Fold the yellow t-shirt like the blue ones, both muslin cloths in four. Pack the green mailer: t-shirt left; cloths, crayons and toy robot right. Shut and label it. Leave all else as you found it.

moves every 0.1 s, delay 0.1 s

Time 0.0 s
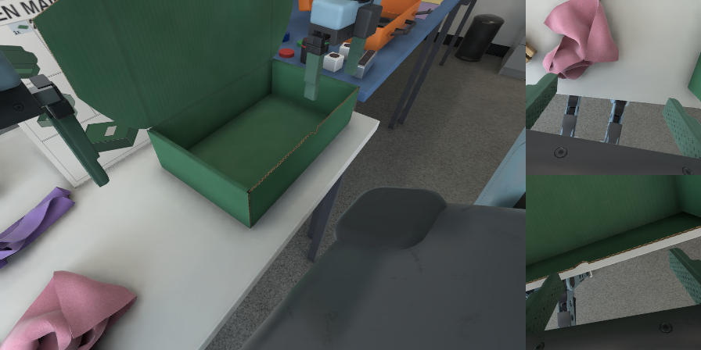C548 R531556355500600500571500570110e601507323 L452544279500600500570500571110e407504217 E454547

hold
E510497
E534490
E568481
E600472
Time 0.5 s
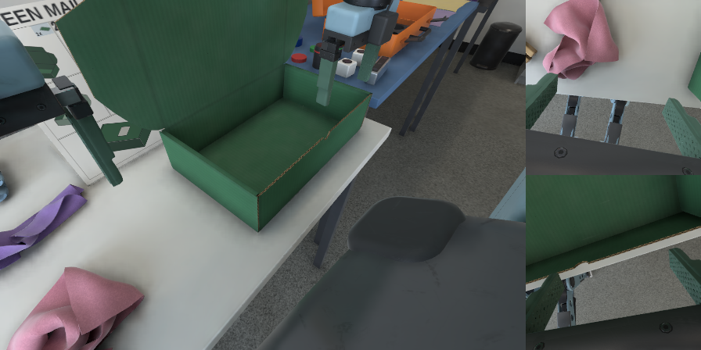C546 R546556350500600500579500561110e612507310 L459545284500600500578500562110e406504228 E461545

E620466
E624465
E611468
E582476
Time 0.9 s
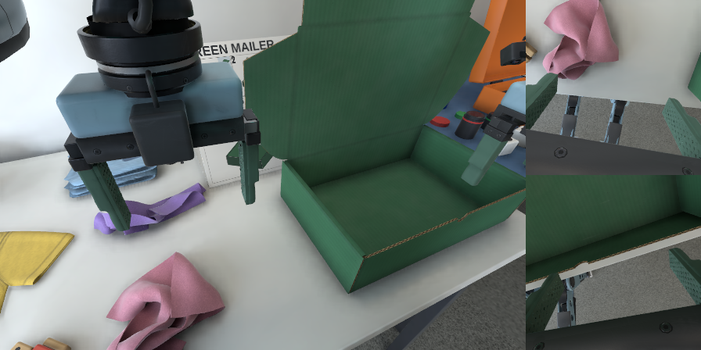C537 R599560310500600500599500515110e637511243 L491548295500600500599500516110e418508272 E491537

hold
hold
hold
hold
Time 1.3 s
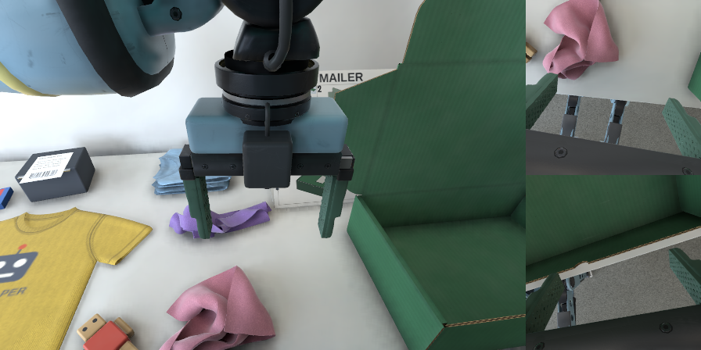C534 R611561293500600500600500499110e638512221 L502549295500600500600500500110e426509284 E500534

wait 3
E506500
E526500
E558500
E591500
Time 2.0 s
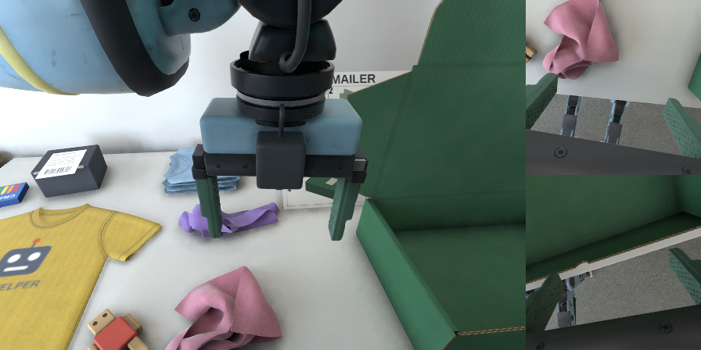C534 R617561282499600500599501489110e637512207 L508549295500600500600500490110e432509291 E505534

E616500
E625500
E617500
E593500
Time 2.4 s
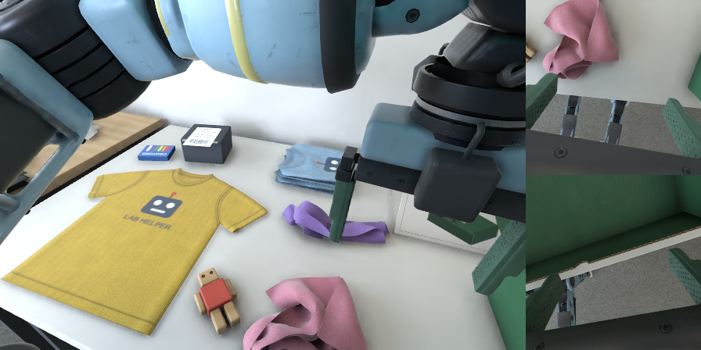C534 R629561226500600500585501447110e615512150 L537549285500600500586500448110e466509314 E531534

E557500
hold
hold
hold
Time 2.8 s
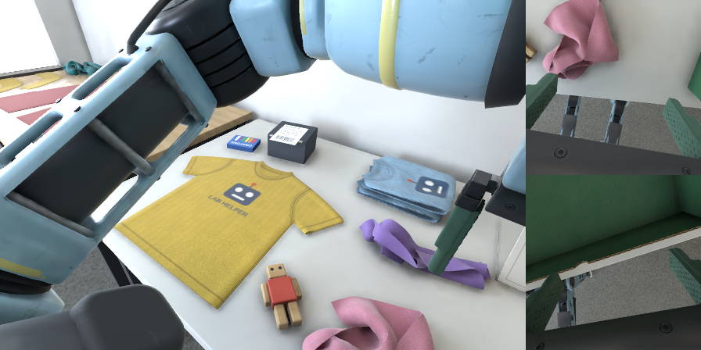C534 R625561193500600500569500428110e592512124 L550549273500600500570500428110e489509320 E545534

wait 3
E499500
E485497
E460491
E428483
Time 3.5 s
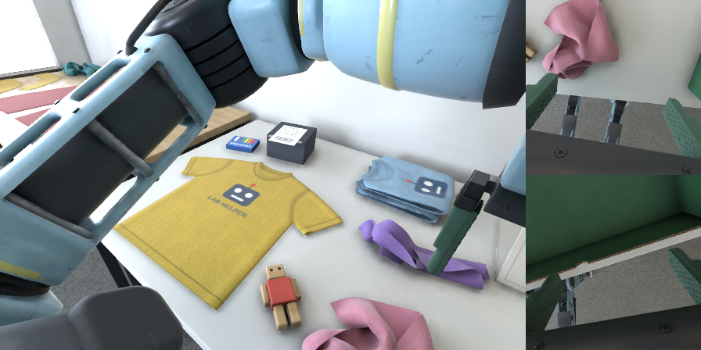C534 R626561200500600500573500431110e597512128 L548550276500600500573500432110e485509319 E542534

E397476
E371470
E355466
E349465
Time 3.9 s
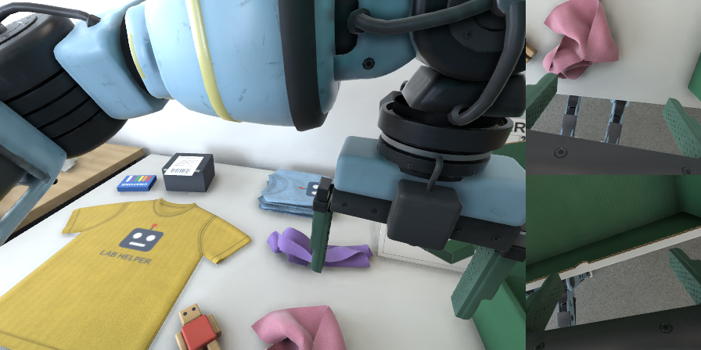C528 R626563253500600500594500467110e629514176 L523552291500600500595500468110e448511304 E518528

E353466
E368470
E393475
E426483
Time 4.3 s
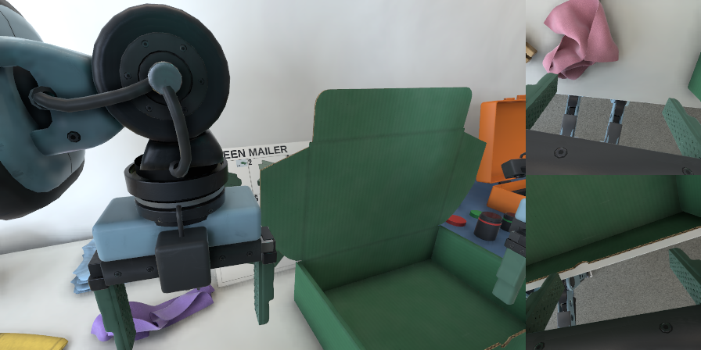C519 R582567326500600500594500533110e632518268 L478556291500600500594500535110e411515254 E480519

hold
hold
hold
hold
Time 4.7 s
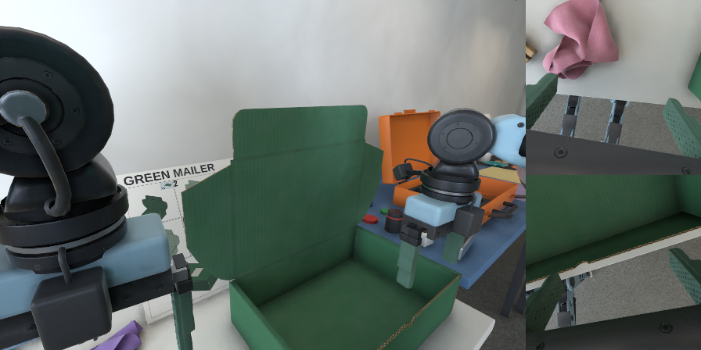C517 R567568336500600500589500546110e625519286 L469557287500600500588500547110e408516242 E472517

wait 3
E504504
E524522
E556550
E591581
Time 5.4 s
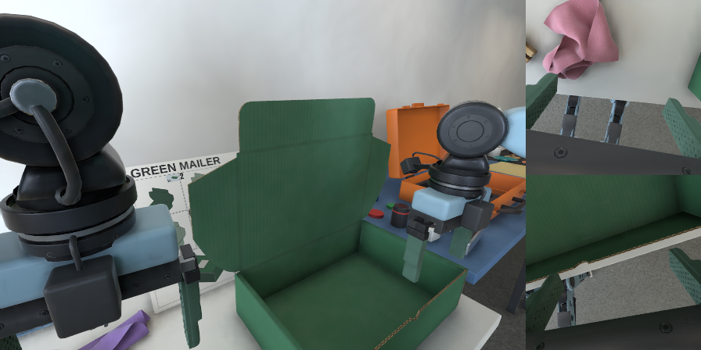C522 R576566330500600500592500538110e629517275 L475555290500600500592500539110e409514250 E477522

E617605
E631617
E628615
E610599
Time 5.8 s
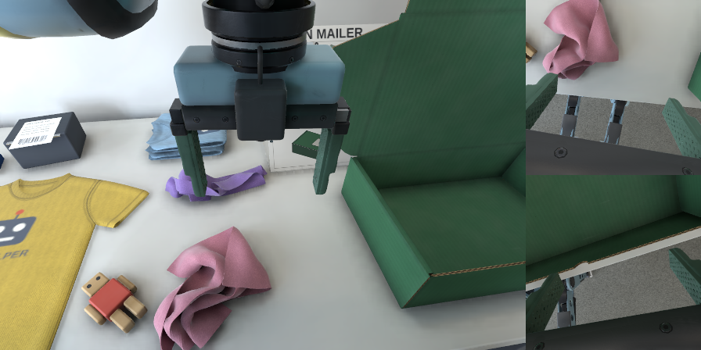C549 R618555281500600500599500487110e636506207 L510544297500600500599500488110e434503295 E507549

E578570
hold
hold
hold
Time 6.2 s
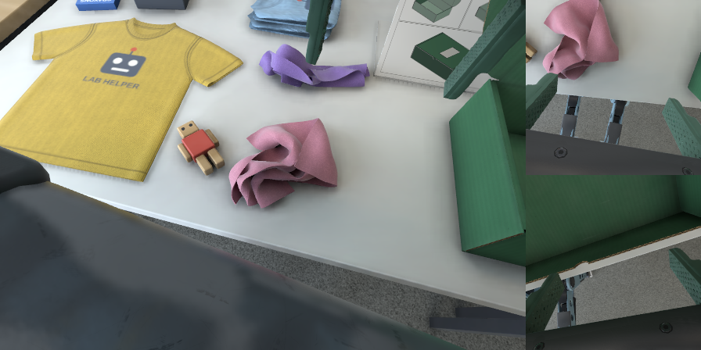C562 R628551252500600500592500461110e626502176 L527540296500600500593500462110e453499314 E522562

hold
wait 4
B500503501
B500507501
B500510502
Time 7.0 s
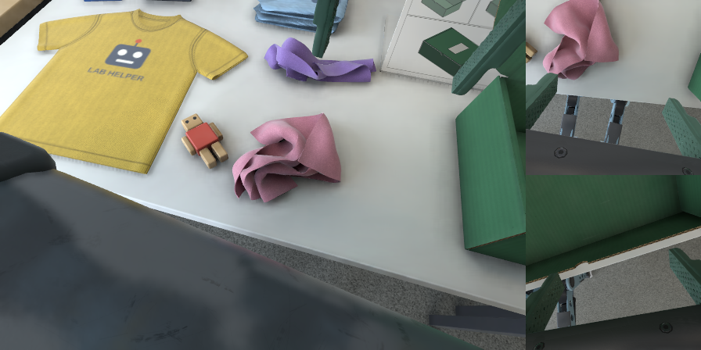C563 R628551251499600500592501460110e624502175 L528539296500600500592500462110e453499315 E522563

B499513503
B499517503
B499520504
B499523505
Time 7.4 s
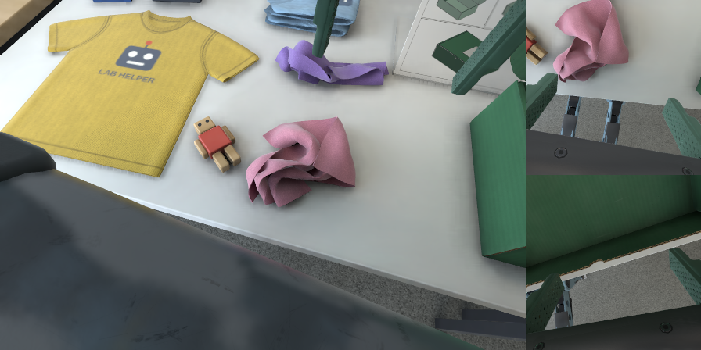C563 R628551251499600500592501460110e625502175 L528539296500600500592500462110e454499315 E522563

B499525505
B499528505
B498530506
B498532507
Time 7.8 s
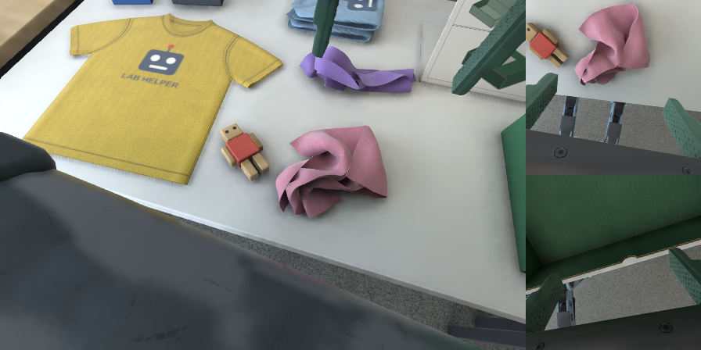C563 R628551251499600500592501460110e625502175 L528539296500600500592500462110e454499315 E522563

B498534507
B499536507
B499537507
B498538508
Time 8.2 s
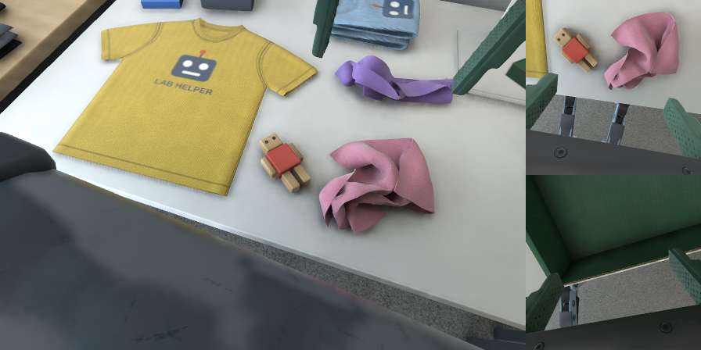C563 R628551251499600500592501460110e623502176 L528539296500600500592500462110e452499315 E522563

B498539508
B498539508
B498539508
B498538508
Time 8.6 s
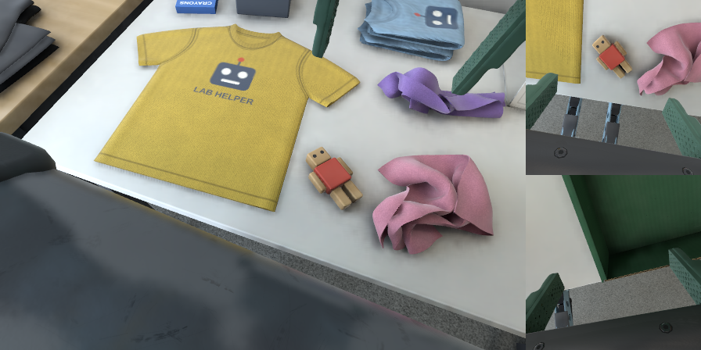C563 R628551251500600500592500460110e623502176 L528539296500600500592500461110e452499315 E522563

B498538508
B498537507
B498536507
B499534507
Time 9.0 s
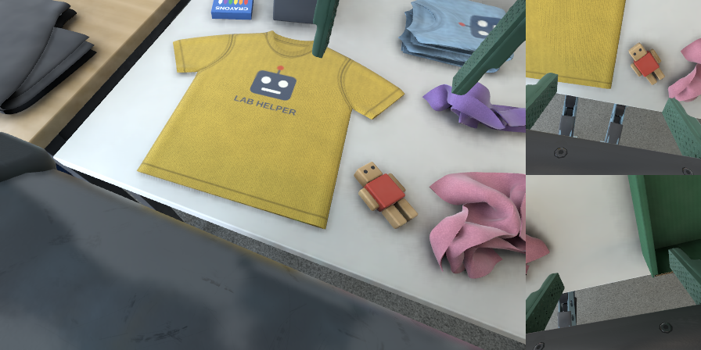C563 R628551251500600500592500460110e625502174 L528539296500600500592500461110e454499315 E522563

B499532507
B499530506
B498527505
B498525505
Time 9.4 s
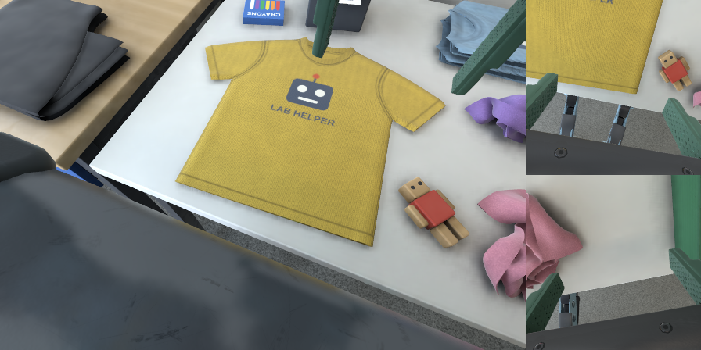C563 R628551251500600500592500460110e624502175 L528539296500600500592500461110e452499315 E522563

B499522505
B500519504
B500516503
B499513502
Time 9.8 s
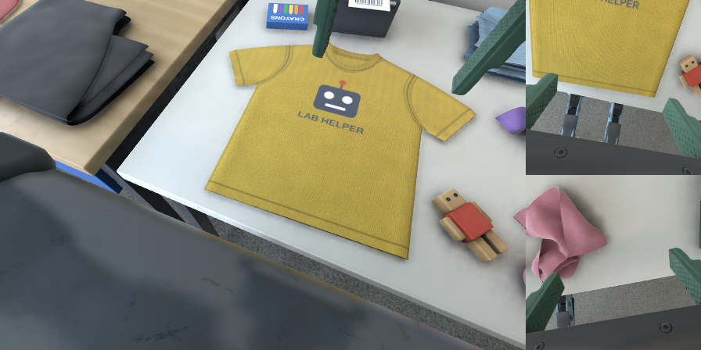C563 R628550251500600500592500460110e625502174 L528539296500600500592500461110e454499315 E522563

B499510502
B500506502
hold
hold
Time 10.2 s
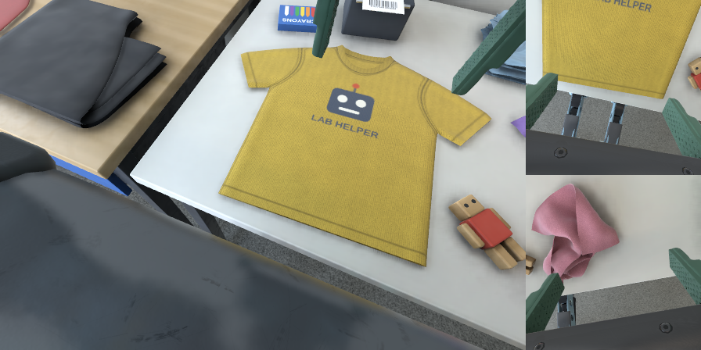C563 R628550251500600500592500460110e625502174 L528539296500600500592500461110e454499315 E522563

hold
hold
hold
hold
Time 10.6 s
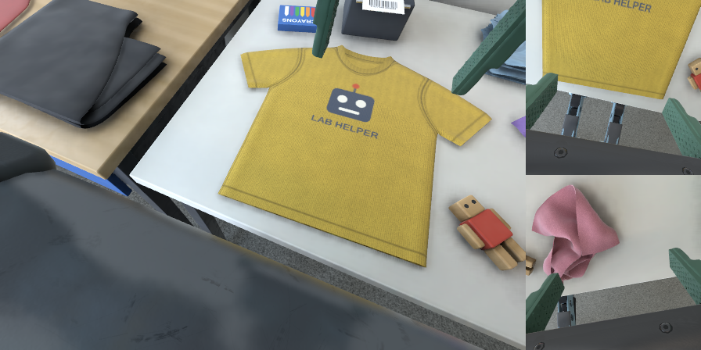C563 R628551251500600500592500460110e625502175 L528539296500600500592500461110e454499315 E522563

hold
E494497
E474485
E442466
E408446
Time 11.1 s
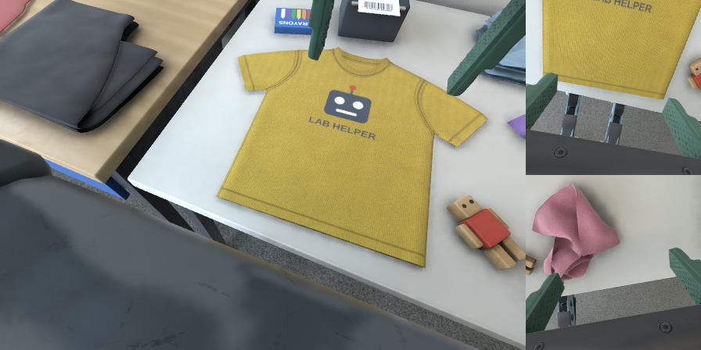C562 R627551255500600500593500463110e627502178 L526540296500600500593500464110e451499313 E521562

E381431
E367423
E368423
E384432
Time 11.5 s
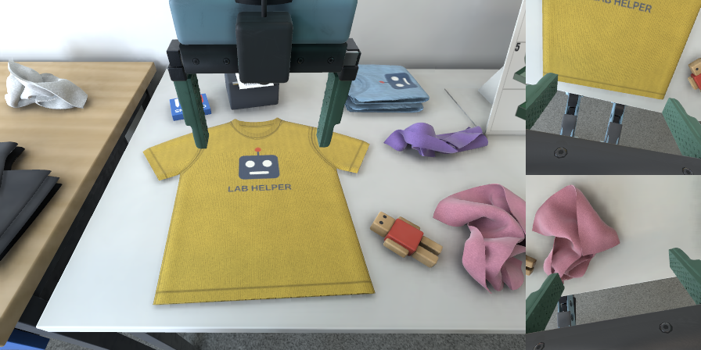C547 R605556305500600500600500508110e638507235 L496545298500600500600500509110e421504280 E495547

E413449
E448470
hold
hold
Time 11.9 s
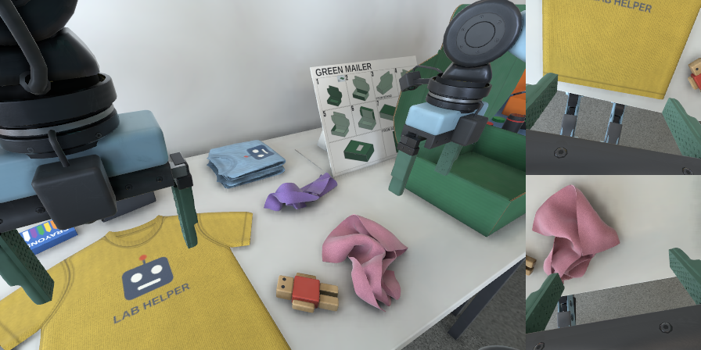C533 R564561339500600500588500548110e623512290 L468550287500600500587500549110e407510240 E470532

hold
hold
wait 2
R500499500 L500499500
R500495500e500494499 L500495500e499506504
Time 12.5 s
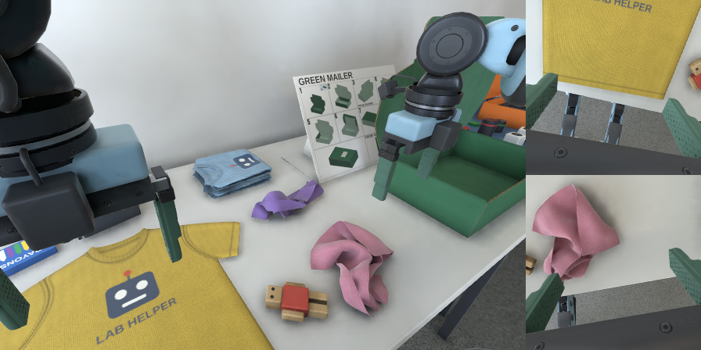C532 R561562341500600500586501551110e621513293 L466551286500600500585500552110e407510237 E468532

R500487500e500485497 L500487499e499507508
R500479500e499477496 L500480499e501502508
R500474499e499474496 L500474500e503497506
R500476500e499475497 L500475500501500501500e504493505
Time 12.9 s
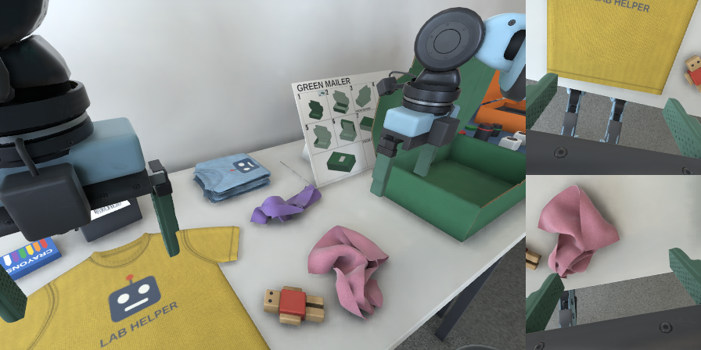C532 R560560342499600500586501551110e620513294 L465549287500600500585500552110e406517241 E468532

R500478500e499476497 L500478500e504490503
R500480500500500500500e499478497 L500481500500500500500e503489502
R500482500e500480498 L500482500e503489501
R500482500e500479498 L500482500e503489501
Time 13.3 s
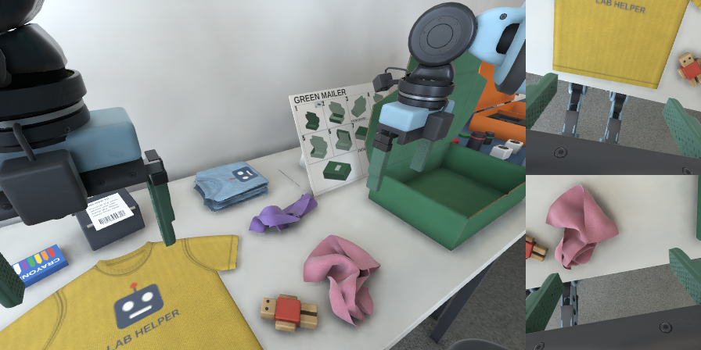C532 R559559344499600500586501551110e618511295 L464548289499600501585500552110e407522244 E468532

R500481501e499478498 L500481501e503489502
R500482501e499478499 L500483501e503490502
R500488500e499481500 L500488500499500500500e502493502
Le501500502
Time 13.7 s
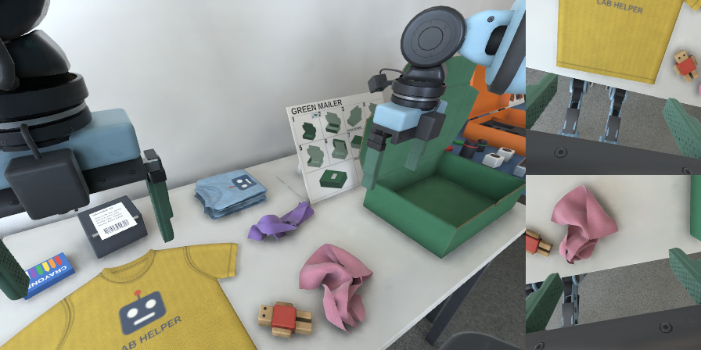C532 R557561346499600500586501551110e616509296 L462550292500600500585500552110e407526248 E468531

R500500500 L500501501
hold
hold
R500499500
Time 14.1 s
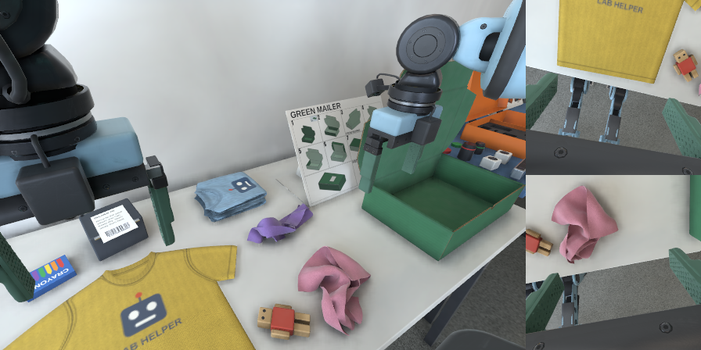C532 R557562347500600500586501551110e616510297 L462551292500600500585500552110e407528248 E468532

hold
L500499500500500499500
L502500499500500498500
L505501499499500497500
L509501499499500495500e499499499
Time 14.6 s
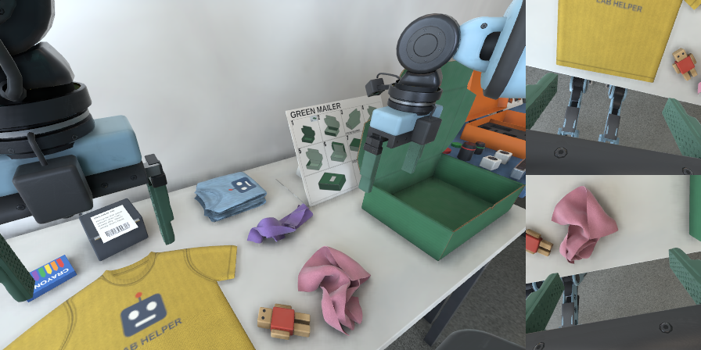C532 R557562347499600500586500551110e616510297 L463551292501600500585499552110e407528248 E468532

L512502498499499493500e498498498
L514501497498499491500e497501498
L517501497497499489500e498502499
L520500497497498487500e497501498
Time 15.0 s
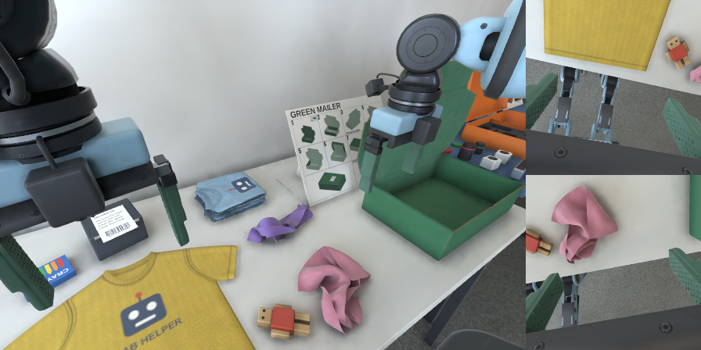C532 R557562347499600500586500551110e616510297 L469552291513599497584490553110e406529248 E468532

L522499496496497485500e496503498
L524496495496497484500e496503498
L527493495495496482500e495503497
L528492495493495480500e495503497
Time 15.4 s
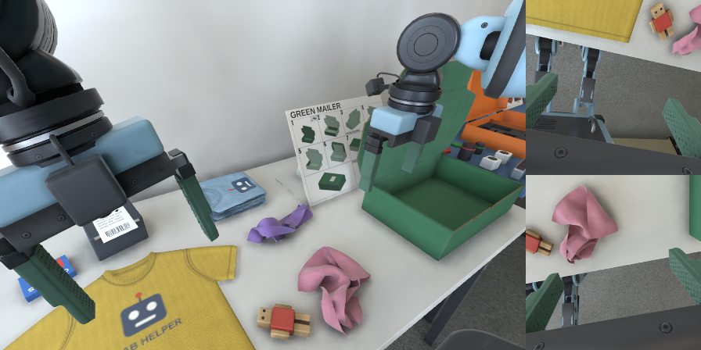C532 R557562347499600500586500551110e616510297 L479551289535593492578475557110e404530247 E468532

L529487495492494479500e495504497
L529483496491492478500e495503497
L529479498490491477500e495504497
L527474500489490476500e493504495
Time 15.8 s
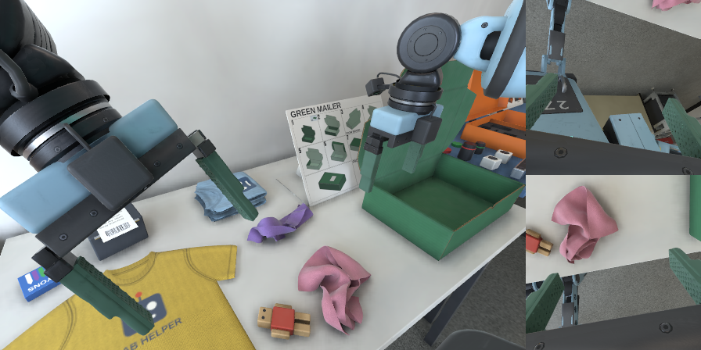C532 R557562347499600500586500551110e616510297 L491545287563576487561461569110e402531246 E468532

L524471503487488475500e493504495
L521466507485486474500e493504495
L516464512483485473500e493507496
Re500496499 L511462517482484473500e493506495
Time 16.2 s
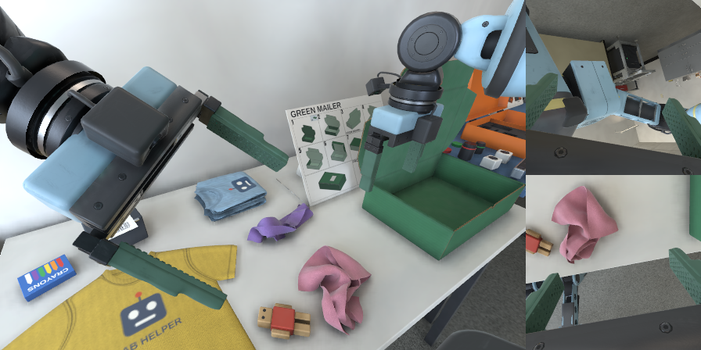C532 R557561347499600500586501551110e616509296 L502531289589544489531461587110e399532244 E468532

L505462523480483473500e492506495
Re500502501 L498464529478482474500e493506495
L491465534477481474500e492505495
L484472539475479474500e492506494
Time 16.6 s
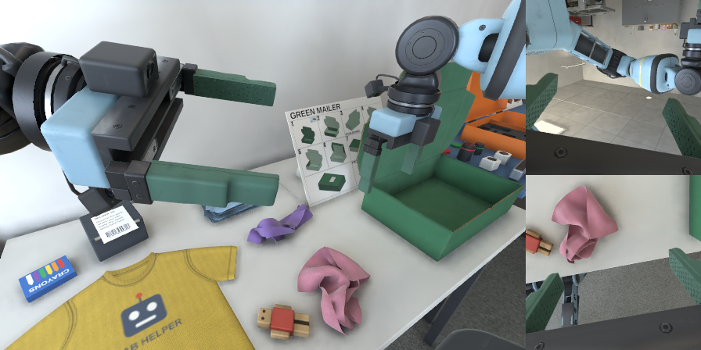C532 R557562347500600500586500551110e616510297 L503515300600505506494486599110e397535242 E468531

L477478544473478475500e492507494
L470486547472478476500e492506493
L464496549471478476500e493505494
L459506548470478477500
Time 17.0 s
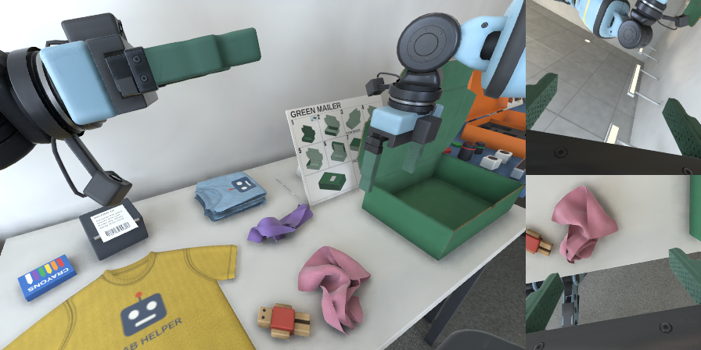C532 R557562347499600500586501551110e616510297 L494507317591482537469527591110e394536240 E468532

L455519547468477478500
L453527543467477480500
L452538537467477481500e494505494
L452546529467478482500e493507493
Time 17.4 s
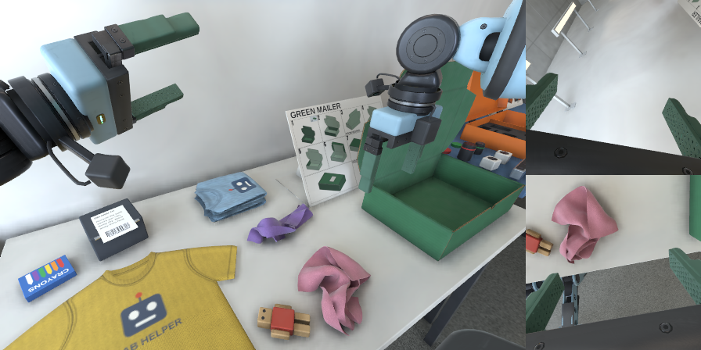C532 R557562347499600500586501551110e616510297 L472515339562485577461580546110e391539237 E468532

L452554522466478484500e495505495
L452557516467478486500e495503494
L452560510467478488500e498502498
L452558504468477490500
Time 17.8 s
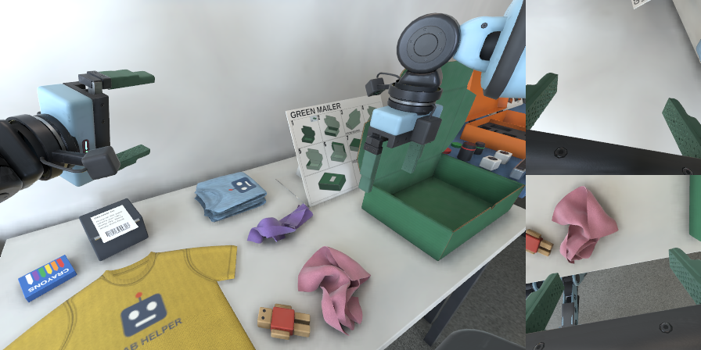C532 R557562347499600500586500551110e616510297 L454536348537513592474597497110e389541235 E468532

L453555498469478492500
L455550493470479493500
L457545488471479494500
L461540483473480495500
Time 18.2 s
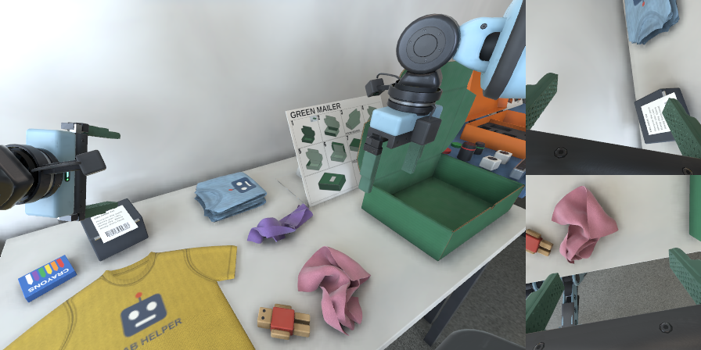C532 R557562347499600500586500551110e616510297 L433560348511552584496585448110e389540234 E468532

L465534479474482496500
L470529476475484496500
L476524474477486495500
L481519473479487495500e503494503
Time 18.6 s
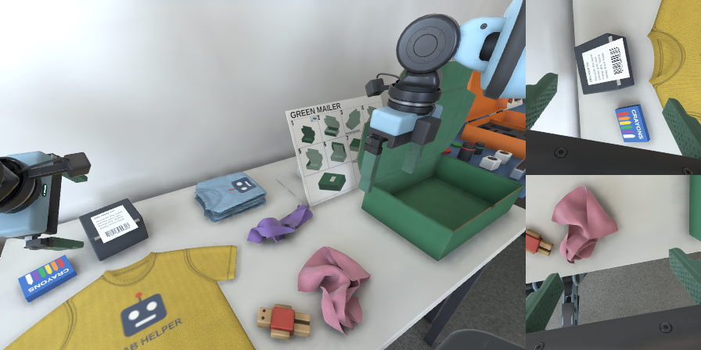C532 R557562347499600500586500551110e616510297 L417577338495583555522554419110e390538236 E468532

L484514473480488496500e504493504
L488510473481490496500e503494502
L491508475483491496500e503495503
L493505477485492496500e502496502
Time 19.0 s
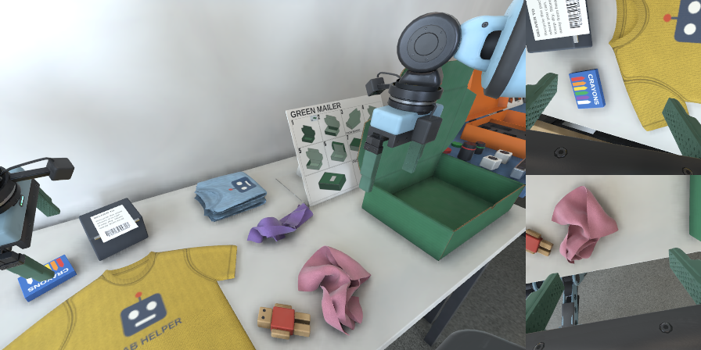C532 R557562347499600500586501551110e616510297 L410582326494596528540528412110e391535236 E468532

L495504480487494496500e502499503
L496502483488495497500e502499502
L497501485490496497500e501499502
L498499488492497498500e501498501
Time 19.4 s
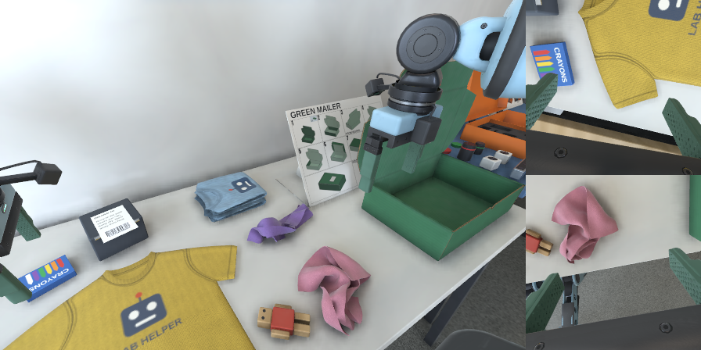C532 R557562347500600500586500551110e616510297 L408584318497599510548510413110e392535237 E468532

L499499490494497498500e500499501
L500500494496498499500e500499501
L499500497498499499500e500499500
L500500499
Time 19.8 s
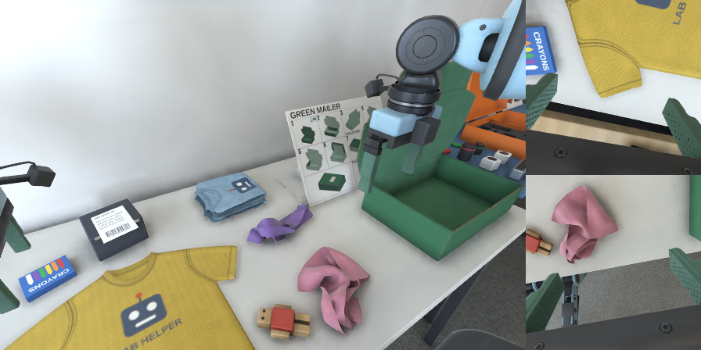C532 R557563347500600500586500551110e616510297 L407584314500600501552501414110e392535238 E468532

hold
hold
hold
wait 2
R502500500500500501500
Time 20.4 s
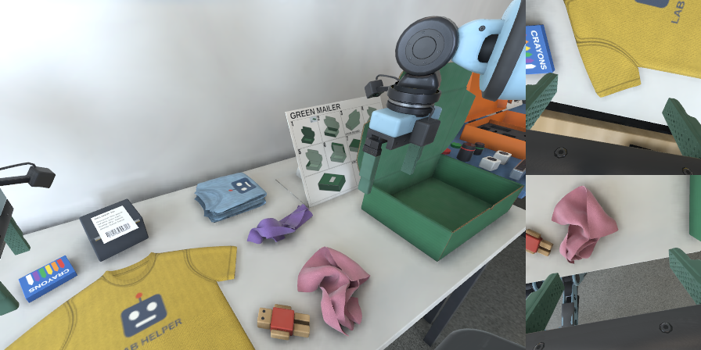C532 R557563347499600500586500551110e616510297 L407584314500600500552500415110e392535238 E468532

R503500501500500502500
R504501501500500502500
R505501501500500503500e506505495
R506501501500500504500e507505494
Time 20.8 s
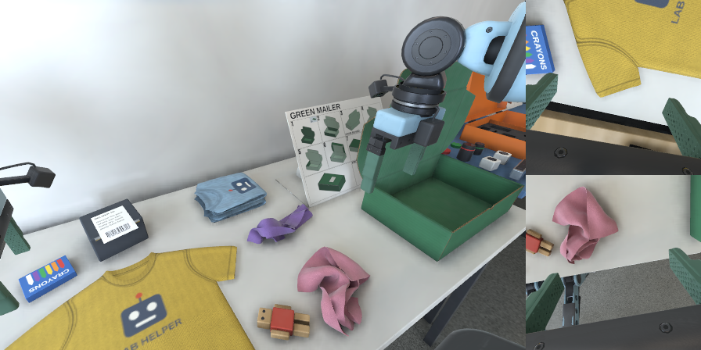C532 R558563347497600500586503551110e617512296 L407584314500600500552500415110e392535238 E468531

R507501501500501505500e509508494
R507501501500500505500e510510495
R506503501500499506500e511512495
R506503501500499507500e511513495
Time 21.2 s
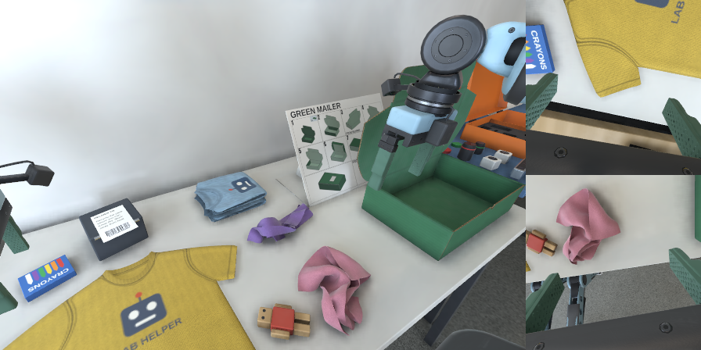C532 R561563347489599500586509551110e621514294 L407583314500600500552500415110e392535237 E468532

R505504501500499507500e511515495
R503505501500499508500e511517495
R501506501500498509500e510518496
R499507501500497509500e510521497
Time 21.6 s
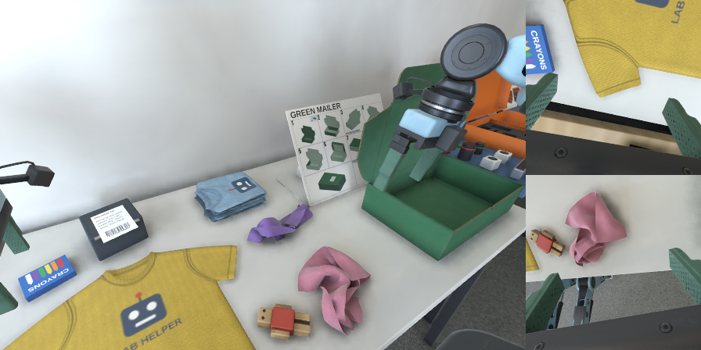C532 R563565348477597500583520552110e626521291 L407584314500600500552500415110e392535237 E468532

R497507500500496509500e508522499
R494507501501495510500e507524500
R490507501501495511500e505523501
R486507501501494511500e503523503
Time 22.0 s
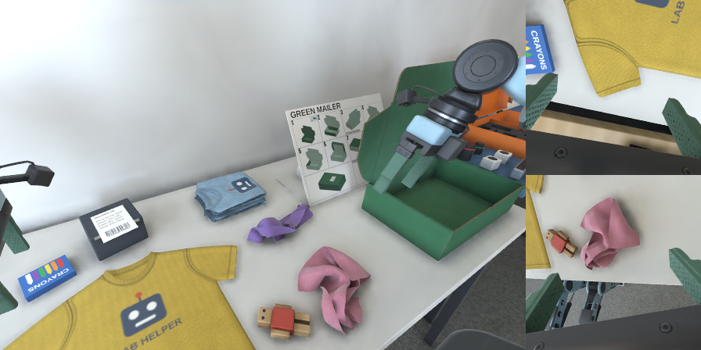C532 R560568348461592499574532559110e630533291 L407583314500600500552500415110e392535237 E468532

R483507500501492511500e499525508
R479506500502491510500e497526510
R476506500501491510500e494525511
R474506499501491509500e493524513
